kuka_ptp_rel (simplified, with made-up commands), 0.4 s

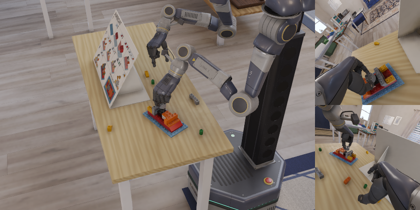R joints -44 -25 73 112 70 -81 -40, 338 -272 111, 0 38 -92, 89 42 17, 49, tips 15 3 124, 15 90 125, 6 44 75, -10 40 66, -21 39 60. L joints 9 26 -67 98 -11 -97 74, 433 -12 95, 0 -1 -100, -95 -31 1, 15, tips 15 -26 124, 15 -67 125, 6 -45 62, -10 -43 56, -22 -42 51. Torso joints 569. Base. Camera 861 1092 1111, -26 -71 -66, -93 36 -2

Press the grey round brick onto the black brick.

R: PTP_REL {A1 -0.05, A2 0.01, A3 0.06, A4 -0.05, A5 0.01, A6 -0.01, A7 -0.02}
R: GRIP(49.3)
L: PTP_REL {A1 0.33, A2 -1.50, A3 -0.59, A4 -2.14, A5 -1.28, A6 2.76, A7 0.71}
L: GRIP(0.4)
